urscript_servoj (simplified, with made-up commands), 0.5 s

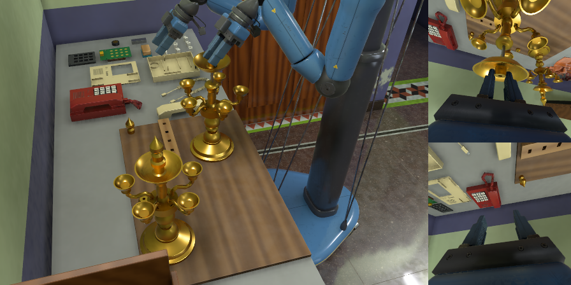R joints 0 -5 124 0 -79 0, 526 -215 267, 65 0 -76, 0 100 0, 59. L joints -43 -2 141 -33 -108 34, 415 60 357, 65 11 -76, -17 99 0, 23. Torso joints 793. Base. Camera 689 1064 955, -20 -72 -66, -96 27 0
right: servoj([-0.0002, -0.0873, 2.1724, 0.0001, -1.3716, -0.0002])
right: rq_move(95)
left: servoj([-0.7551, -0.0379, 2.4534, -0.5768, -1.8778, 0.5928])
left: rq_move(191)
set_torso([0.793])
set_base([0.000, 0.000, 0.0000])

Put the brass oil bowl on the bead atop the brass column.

left: servoj([-0.7560, -0.0517, 2.4473, -0.5745, -1.8600, 0.6051])
left: rq_move(255)
set_base([0.000, 0.000, 0.0001])
